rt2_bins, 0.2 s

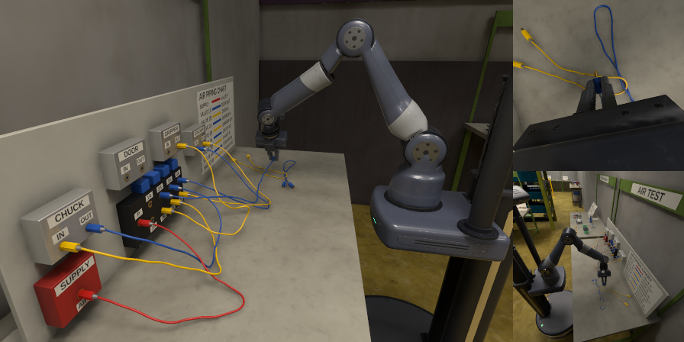R 527 -172 77, -4 -49 -87, -100 4 2, 13. Base. Camera 348 935 458, 20 -91 -37, -98 -22 0

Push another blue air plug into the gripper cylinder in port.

0 137 157 152 128 128 156 255 128 128 128
